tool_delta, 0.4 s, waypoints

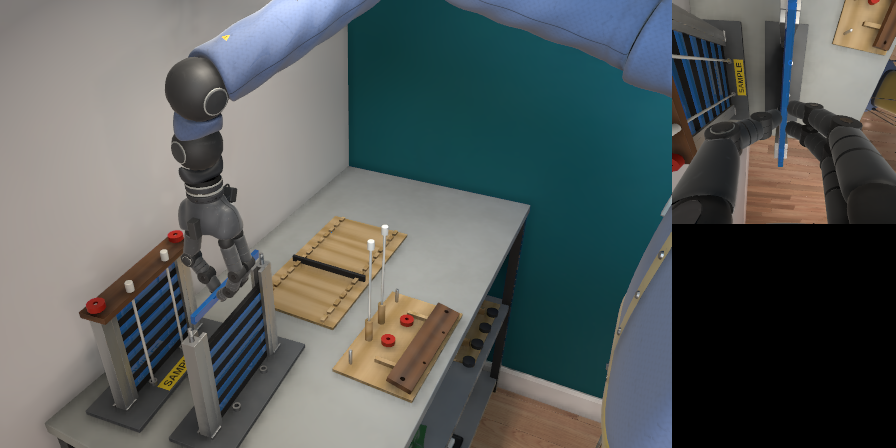R -216 620 827, 1 100 -1, 92 -1 -39, 3, tips 0 -13 176, 15 12 177, -15 12 178. Base. Camera 907, -1 52 86, 100 2 0

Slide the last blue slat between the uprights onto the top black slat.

R501499517500500500497t500515493i500488495m500487495 B500500500
